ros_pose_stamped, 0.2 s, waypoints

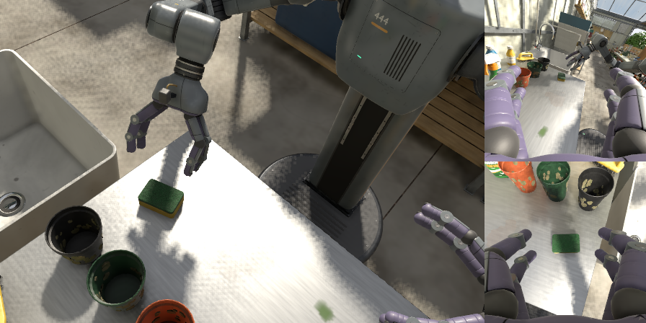R 631 -210 158, 58 21 -79, 34 -94 0, 116, tips 22 -68 176, 22 67 176, -22 68 176, -22 -68 176. L 562 291 307, 25 -96 -13, -93 -28 25, 151, tips 22 88 176, 22 -88 176, -22 -88 176, -22 88 176. Camera 935 202 855, -48 -33 -81, -67 73 11
right_pose: {position: {x: 0.6312, y: -0.2097, z: 0.1583}, orientation: {x: -0.931, y: -0.164, z: -0.322, w: 0.058}}
right_gripper: {position: 0.1163}
right_thumb: {thumb_x: 0.0221, thumb_y: -0.0680, thumb_z: 0.1757}
right_index: {index_x: 0.0221, index_y: 0.0675, index_z: 0.1758}
right_middle: {middle_x: -0.0221, middle_y: 0.0676, middle_z: 0.1759}
right_ring: {ring_x: -0.0221, ring_y: -0.0675, ring_z: 0.1763}
left_pose: {position: {x: 0.5616, y: 0.2913, z: 0.3067}, orientation: {x: 0.648, y: -0.380, z: 0.466, w: 0.467}}
left_gripper: {position: 0.1513}
left_thumb: {thumb_x: 0.0221, thumb_y: 0.0876, thumb_z: 0.1759}
left_index: {index_x: 0.0221, index_y: -0.0877, index_z: 0.1758}
left_middle: {middle_x: -0.0221, middle_y: -0.0877, middle_z: 0.1758}
left_ring: {ring_x: -0.0221, ring_y: 0.0877, ring_z: 0.1758}

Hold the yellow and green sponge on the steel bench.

finished: true
